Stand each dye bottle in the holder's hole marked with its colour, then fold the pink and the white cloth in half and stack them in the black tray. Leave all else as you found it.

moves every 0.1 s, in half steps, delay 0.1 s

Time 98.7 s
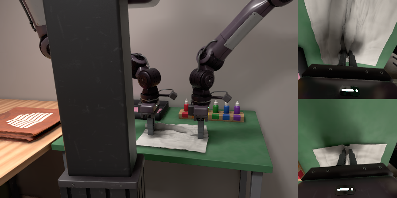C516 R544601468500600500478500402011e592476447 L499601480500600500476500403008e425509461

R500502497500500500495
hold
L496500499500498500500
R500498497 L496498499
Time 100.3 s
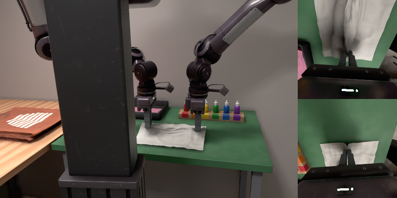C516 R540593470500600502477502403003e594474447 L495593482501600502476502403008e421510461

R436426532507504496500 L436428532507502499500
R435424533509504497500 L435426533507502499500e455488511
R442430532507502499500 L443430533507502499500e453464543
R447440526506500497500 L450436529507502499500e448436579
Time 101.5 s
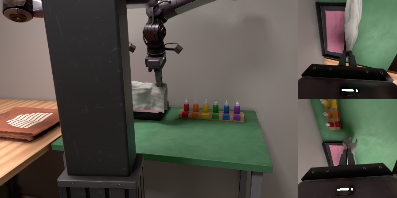C516 R509560509507597522474523406003e573469473 L464559522506597522474523406007e390479484

R488498607513500496500 L486496606514500497500
R486498606513500496500e452490528 L486496606514500497500
R486496603514498497500e450488526 L486496603513500496500
R488496599514498497500 L488496599513500496500
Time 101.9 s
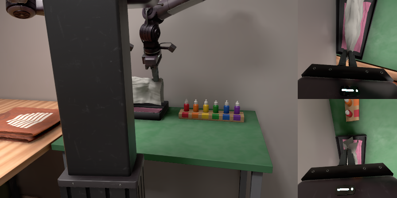C516 R506560533510595531475533409003e563468479 L461559546508595531475532409007e391476487

R491500585511500497500 L491500585513500496500
R495504564510500499500 L495504564510500499500
R498514547507500499500 L497514545507500499500
R503528534504500499500 L500528531
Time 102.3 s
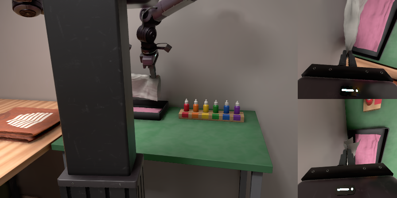C516 R504560551511592538476539411003e554467483 L459560564511592538475540412007e395475489

R503536525 L501536524
R504538516 L504536516
R504530507 L503528509
R504514501 L501514501
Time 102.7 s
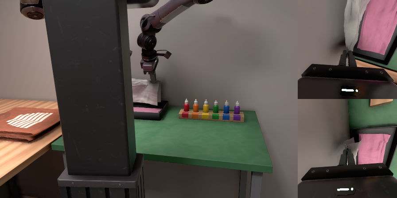C516 R504568556512592539476540412003e547471484 L460568569511591539476540412007e401477490

hold
L500498494
hold
hold
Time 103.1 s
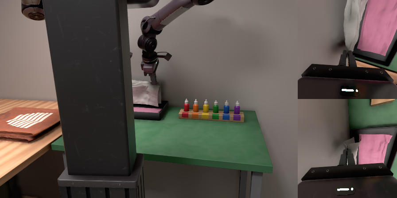C516 R504570556512591539476541412003e546472483 L460569569511591539476541412007e402478490

hold
R503498497 L503498497
R504498496 L504496496
hold
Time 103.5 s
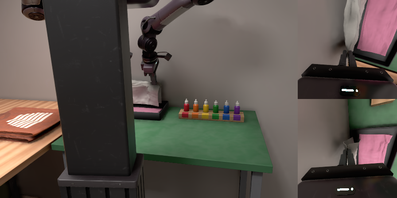C516 R505570557512591539476541412003e547472483 L460569569511591539476541412007e403478490

hold
hold
hold
hold
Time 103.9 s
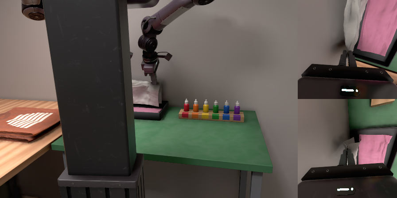C516 R505570556512591539476541412003e547472483 L460569569511591539476541412007e403478490

hold
L500498497
R500502492 L499502493
R497512480499500501500 L495512480499500501500
R493524467496500501500 L492524466494500503500
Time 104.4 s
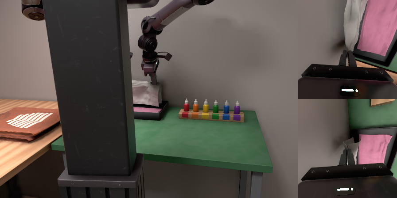C516 R505570556512591539476541412003e547472483 L460569569511591539476541412007e402478490

R489532457494500503500 L488536456494500503500
R486538449494500503500 L485540450493500501500
R488542448493500501500e490520493 L485542448493500501500
R488542450493500501500e487518493 L488540450493500501500e499512493
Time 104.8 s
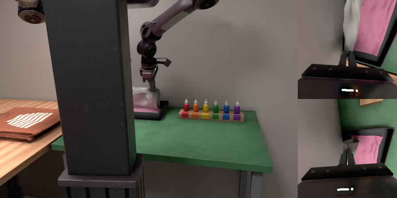C516 R502577548510593535475537410003e548476481 L457577560510593535475536410007e400481488

R489538457494500503500 L488540456494500503500
R490534462494500503500 L489536460494500503500
R493534462494500503500 L490536462494500503500
R492534463494500503500 L490536462494500503500
